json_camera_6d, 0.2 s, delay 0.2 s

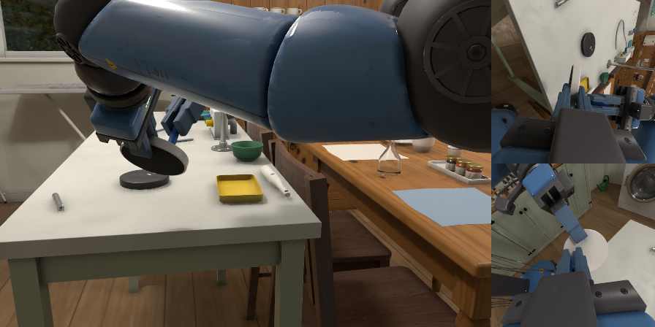R -102 -58 628, -31 72 -62, -90 0 45, 11. L -141 -30 587, -3 43 90, 22 -88 43, 15. Camera 266, 0 -97 -26
{"right": {"position": [-0.102, -0.058, 0.628], "rotation": [-0.318, -0.696, -0.644, -0.895, -0.004, 0.446], "gripper": 0.011}, "left": {"position": [-0.141, -0.030, 0.587], "rotation": [-0.974, -0.215, 0.066, 0.222, -0.876, 0.429], "gripper": 0.015}}

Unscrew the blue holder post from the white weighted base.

{"right": {"position": [-0.098, -0.059, 0.627], "rotation": [0.477, -0.522, -0.707, -0.873, -0.375, -0.312], "gripper": 0.000}, "left": {"position": [-0.140, -0.033, 0.585], "rotation": [-0.975, -0.213, 0.064, 0.221, -0.884, 0.413], "gripper": 0.000}}
